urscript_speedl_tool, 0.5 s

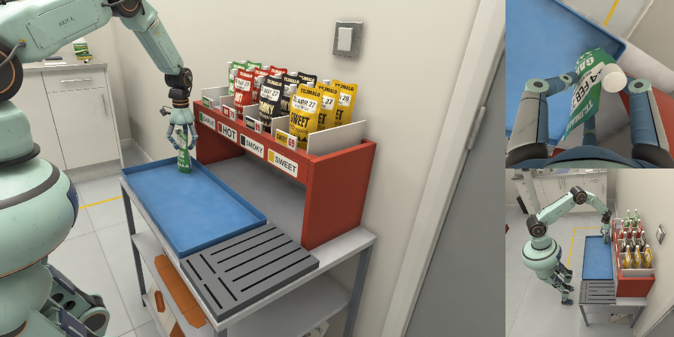R -254 459 1138, 0 100 0, 85 0 53, 41, tips 0 -28 147, 24 14 147, -25 14 147. Base. Camera 571, 1 44 90, 100 -2 0

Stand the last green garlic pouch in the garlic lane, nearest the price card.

speedl(in_tool([0.000, 0.000, 0.000, 0.00, 0.00, 0.00]), a=5)
rq_move(224)
set_thumb([0.000, 0.011, -0.001])
set_index([-0.012, -0.005, -0.001])
set_middle([0.012, -0.007, 0.000])
set_base([0.000, 0.000, 0.000])
